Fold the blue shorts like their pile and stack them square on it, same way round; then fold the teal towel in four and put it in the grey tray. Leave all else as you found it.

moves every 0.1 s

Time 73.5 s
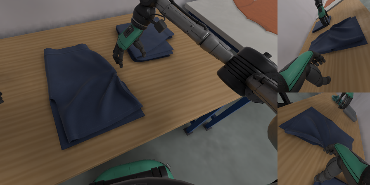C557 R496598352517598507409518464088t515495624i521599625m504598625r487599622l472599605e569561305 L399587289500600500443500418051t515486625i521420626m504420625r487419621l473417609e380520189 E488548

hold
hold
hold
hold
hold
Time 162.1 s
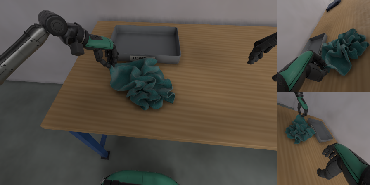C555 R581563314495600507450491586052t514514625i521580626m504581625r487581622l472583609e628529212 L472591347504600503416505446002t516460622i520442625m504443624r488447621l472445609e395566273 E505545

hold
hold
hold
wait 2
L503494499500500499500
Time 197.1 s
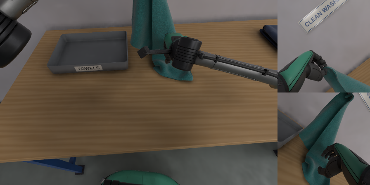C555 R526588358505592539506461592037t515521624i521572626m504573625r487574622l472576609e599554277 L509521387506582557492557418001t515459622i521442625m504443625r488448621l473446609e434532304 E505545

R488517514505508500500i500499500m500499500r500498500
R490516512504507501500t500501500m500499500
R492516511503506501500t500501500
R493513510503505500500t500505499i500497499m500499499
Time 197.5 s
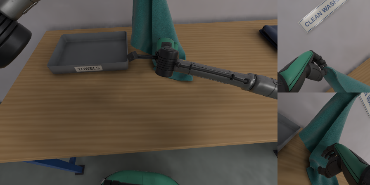C555 R521595364509590544516455588036t515521624i521572626m504572625r487572622l472575609e590559281 L509521388506582557492557418001t515459622i521442625m504443625r488448621l473446609e434532304 E505545

R494511508503504500500t500501500i500500499m500499500
R497506504502503500500i500501500
R499502501i500502501
hold
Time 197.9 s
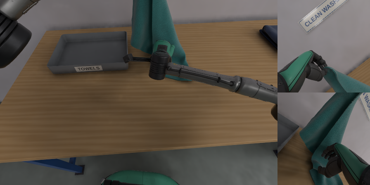C555 R520598366511588546520453586034t515523624i521571625m504572625r487572622l472575609e586561282 L509521388506582557492557418001t515459622i521442625m504443625r488448621l473446609e434532304 E505545

hold
R500504500
R499507501
R498510502
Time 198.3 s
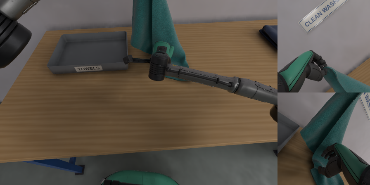C555 R520600366511588546520453586035t515522624i521572626m504572625r487572622l472575609e586562282 L509521388506582557492557418001t515459622i521442625m504443625r488448621l473446609e434532304 E505545

R497511503
R497512503
R497512503e495502501
R497511502e496501501
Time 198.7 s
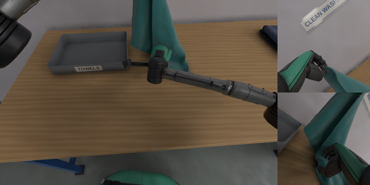C555 R518606367511588545519453586035t515522624i521572626m504572625r487572622l472575609e584563282 L509521388506582557492557418001t515459622i521442625m504443625r488448621l473446609e434532304 E505545

R498508502
hold
hold
R500501500
Rt500498500
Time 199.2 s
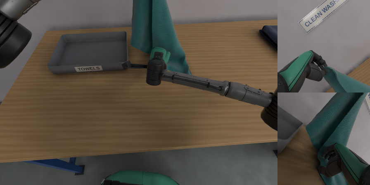C555 R518608368511588546519453586034t515523624i521572626m504572625r487572622l472575609e583564283 L509521388506582557492557418001t515459622i521442625m504443625r488448621l473446609e434532304 E505545

R500501499
R500501497
R499501495
R499500492t500496501
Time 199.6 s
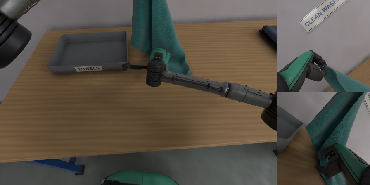C555 R517608367511588546520453586033t515524624i521572626m504572625r487572622l472575609e583564282 L509521388506582557492557418001t515459622i521442625m504443625r488448621l473446609e434532304 E505545

R498500490
R498500490499500500500
R498500489t501496501
R498500489t501495501
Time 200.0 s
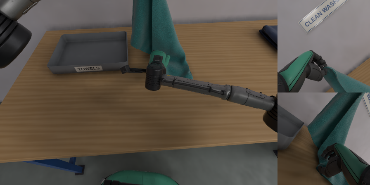C555 R517608362511589545519454587034t515523624i521572626m504572625r487572622l472575609e584565282 L509521388506582557492557418001t515459622i521442625m504443625r488448621l473446609e434532304 E505545

R499501488
R498501488499500501500
R498501487t499495500e503499499
R498501487499500500500
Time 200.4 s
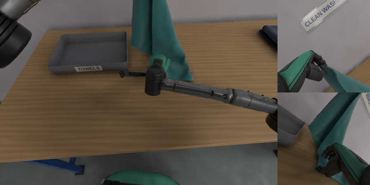C555 R516608358510589544520455587033t516523624i521572626m504572625r487572622l472575609e585565281 L509521388506582557492557418001t515459622i521442625m504443625r488448621l473446609e434532304 E505545

R498500488t499494500
R498501488
R498501488499500500500
R498501489
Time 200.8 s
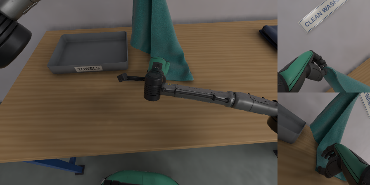C555 R515608352510589544520455587035t515522624i521572626m504572625r487572622l472575609e586566280 L509521388506582557492557418001t515459622i521442625m504443625r488448621l473446609e434532304 E505545

R499501491t499496501
R499501492
R499501493
R499501496
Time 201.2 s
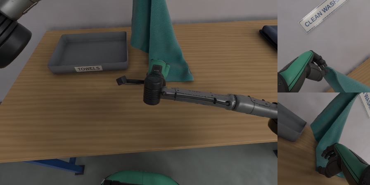C555 R514608349510590543520456587034t515523624i521572626m504572625r487572622l472575609e587567279 L509521388506582557492557418001t515459622i521442625m504443625r488448621l473446609e434532304 E505545

Rt500495501
hold
hold
R500502499497501501500
R500502500495502501500
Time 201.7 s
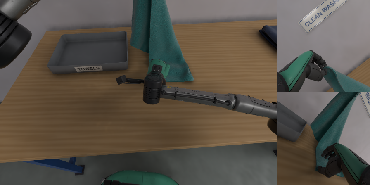C555 R514608349509591541521458588034t515523625i521572626m504572625r487572622l472575609e587567279 L509521388506582557492557418001t515459622i521442625m504443625r488448621l473446609e434532304 E505545

R501503501493503501500
R501503502492503502500t500494500
R501503501492504502500t500493500
R501503501491504502500e495497504
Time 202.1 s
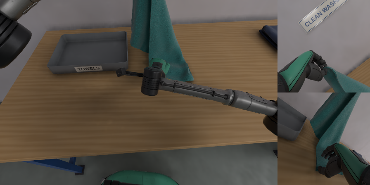C555 R515609349509595530527469591034t515523624i521572626m504572625r487572622l472575609e585567280 L509521388506582557492557418001t515459622i521442625m504443625r488448621l473446609e434532304 E505545

R501503502491504503500t500493501
R501503502491505503500
R502503501491505503500
R502503501491504503500
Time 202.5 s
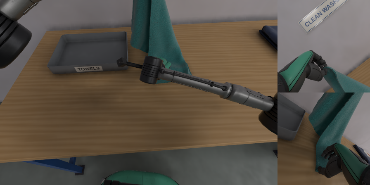C555 R515609349506598518534481592035t515522624i521572626m504572625r487572622l472575609e583566281 L509521388506582557492557418001t515459622i521442625m504443625r488448621l473446609e434532304 E505545

R501504502491504503500t500494501
R501504501492504503500
R501503500493503502500
R501503500495502502500
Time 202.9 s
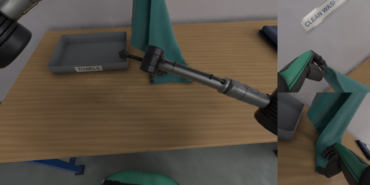C555 R516610349502600506539494592036t515521625i521572626m504572625r487572622l472575609e581566282 L509521388506582557492557418001t515459622i521442625m504443625r488448621l473446609e434532304 E505545

R500503500497501501500
Rt500496500
hold
Rt500497500
Rt500501500i500498499m500498500r500498500l500497500
R500502500t500504500i500497500m500499500r500494500l500493500
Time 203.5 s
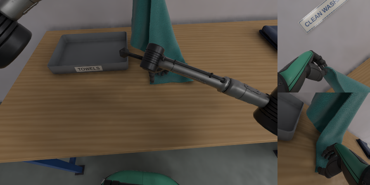C555 R516610349501600503540497592036t515520624i521571626m504571625r487572622l472574609e580566282 L509521388506582557492557418001t515459622i521442625m504443625r488448621l473446609e434532304 E505545

Rt501510499i500494499m500498500
Rt501515497i500492499m500497499r500495500
R501502501t501515497i500492498m500496499r500497500l500497500
Rt501511497i500493498m500496499r500497500l500497500
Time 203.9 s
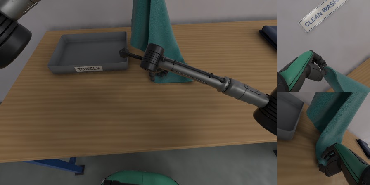C555 R516610349502600503540497592022t515531623i521565625m504568625r487566622l472568609e581566282 L509521388506582557492557418001t515459622i521442625m504443625r488448621l473446609e434532304 E505545

Rt500505499i500495499m500497500r500497500l500496500
Rm500498500r500497500
R500500501t501503500i499496500m500498501r500497500l501497500
Rt501504499i499495499m500498500r500497500
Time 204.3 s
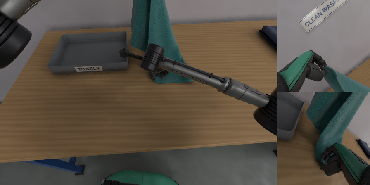C555 R516611350502600503540496592011t515536622i521562624m504564624r487562622l472564609e580566282 L509521388506582557492557418001t515459622i521442625m504443625r488448621l473446609e434532304 E505545

R500501501t501505499m500498500l500498500
R501501501t501505499i500495499m500498500r500497500l500497500
Rt501505499i500495499
Rt501505499i500495499m500499500
